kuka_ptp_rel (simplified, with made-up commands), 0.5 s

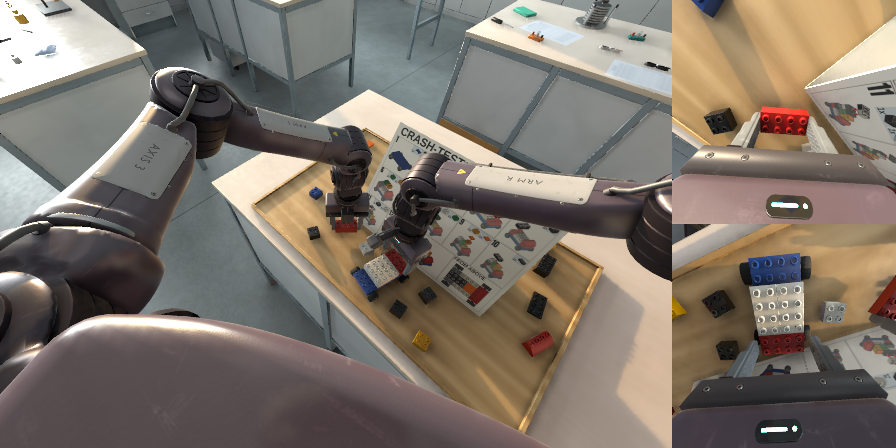R joints 90 8 -116 82 -64 3 24, 475 -5 72, 0 0 -100, 63 78 1, 74. L joints 89 23 -121 75 -58 6 -15, 543 156 39, 1 0 -100, 36 -93 1, 63. Torso joints 885. Base. Head 21 55. Camera 126 27 684, 53 20 -83, 36 -93 0

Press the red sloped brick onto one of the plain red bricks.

R: PTP_REL {A1 7.61, A2 13.39, A3 -2.13, A4 19.82, A5 0.44, A6 -1.57, A7 -9.95}
R: GRIP(79.7)
L: PTP_REL {A1 5.67, A2 1.95, A3 0.89, A4 11.86, A5 -2.93, A6 -1.22, A7 -3.92}
L: GRIP(50.7)
